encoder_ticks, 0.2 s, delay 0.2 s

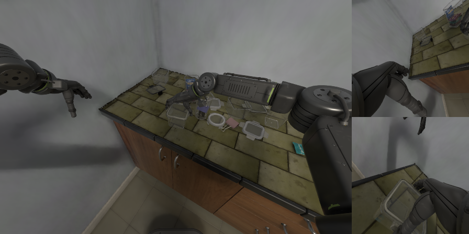R joints 94 29 -101 81 116 -43 -32, 581 -14 73, 3 9 -100, 30 95 9, 81, tips 13 -20 98, 18 99 99, 3 99 100, -11 95 99, -23 88 85. L joints 132 77 -116 119 80 -70 43, 485 328 194, 0 0 -100, -100 0 0, 81, tips 13 10 103, 18 -89 104, 3 -90 105, -11 -90 102, -24 -88 86. Torso joints 719. Base. Head 0 45. Camera 135 1 482, 71 0 -71, 0 -100 0
3113,2375,899,2964,3368,1559,1680,81,13,-20,98,18,99,99,3,99,100,-11,95,99,-23,88,85,3547,2926,723,3397,2959,1246,2537,81,13,10,103,18,-89,104,3,-90,105,-11,-90,102,-24,-88,86,719,0,0,2048,2046,2558

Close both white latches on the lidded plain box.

3135,2346,876,2945,3352,1524,1710,81,12,-27,93,18,105,93,3,106,94,-11,106,92,-24,98,77,3547,2927,723,3398,2959,1246,2537,81,13,10,103,18,-89,104,3,-90,105,-11,-90,102,-24,-88,86,719,0,0,2048,2046,2558
